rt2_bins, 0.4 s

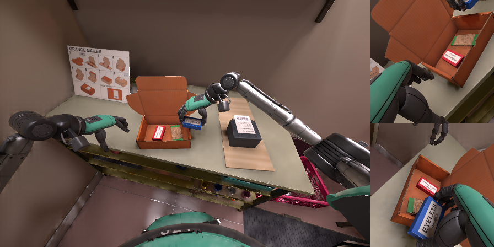R 466 -88 131, -1 1 -100, 29 96 1, 74, tips 15 2 124, 21 91 125, 4 91 125, -12 90 121, -28 88 109. L 420 212 129, 7 -4 -100, -82 57 -8, 86, tips 15 5 125, 20 -93 128, 4 -99 125, -12 -100 121, -27 -98 106. Base. Head -7 44. Camera 117 -10 520, 66 -9 -74, -12 -99 1

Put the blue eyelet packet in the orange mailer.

0 149 195 127 129 127 131 98 128 128 128 128 128 128 128 128 128 128 128 128 128 128 128 128 128 128 128 128 128 26 128 128 128 128 128 128 128 128 128 128 128 128 128 128 128 128 128 128 128 128
